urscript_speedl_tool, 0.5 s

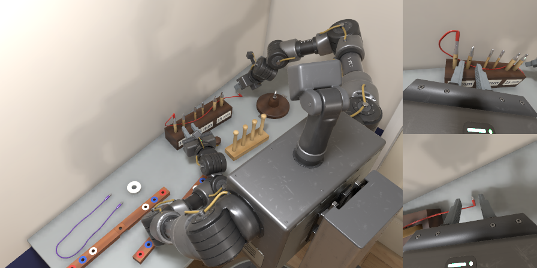R 176 1176 1244, -34 82 46, 81 1 59, 40. L -39 1143 972, -41 17 90, 91 0 41, 26. Base. Camera 1246, 1 77 64, 100 -1 0

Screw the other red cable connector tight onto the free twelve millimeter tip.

speedl(in_tool([-0.015, 0.005, 0.024, -0.01, -0.01, -0.01]), a=5) # right
rq_move(162) # right
speedl(in_tool([0.000, 0.000, 0.000, 0.00, 0.00, 0.00]), a=5) # left
rq_move(194) # left
set_base([0.000, 0.000, 0.000])
